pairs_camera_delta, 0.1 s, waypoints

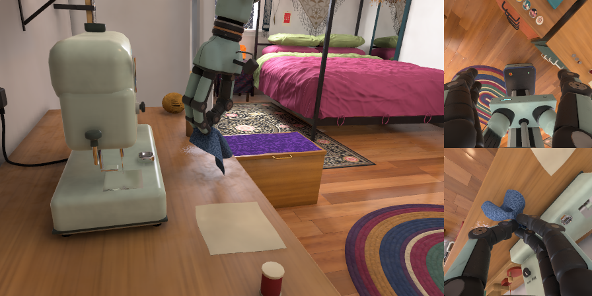R -38 -52 696, -26 91 32, -65 8 -75, 0, tips 0 -10 176, 15 6 177, -15 3 178. L 439 -8 -77, -4 93 36, -87 -21 46, 152, tips 0 92 177, 15 -91 178, -15 -91 178. Camera 320, 4 -93 -36

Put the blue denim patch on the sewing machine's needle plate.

R: position x=+0 y=-2 z=-30 rotation rx=-1.3 ry=-8.6 rz=-1.7 thumb thumb_x=+0 thumb_y=+14 thumb_z=-7 index index_x=+0 index_y=-10 index_z=-4 middle middle_x=+0 middle_y=-12 middle_z=-6 | L: position x=+1 y=+0 z=+0 rotation rx=+0.0 ry=+0.0 rz=+0.1
